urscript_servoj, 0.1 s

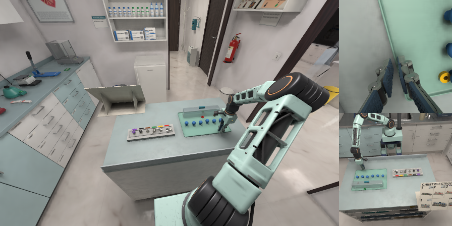R joints 58 53 30 89 -33 47 -105, 470 -341 901, 1 0 -100, 100 0 1, 12. Torso joints 429. Base. Camera 2 122 1571, 72 -11 -68, -16 -99 0
servoj([1.0141, 0.9205, 0.5214, 1.5522, -0.5676, 0.8165, -1.8387])
rq_move(233)
set_torso([0.429])
set_base([0.000, 0.000, 0.0000])

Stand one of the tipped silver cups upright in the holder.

servoj([1.0357, 0.8358, 0.5638, 1.5698, -0.5170, 0.8736, -1.8459])
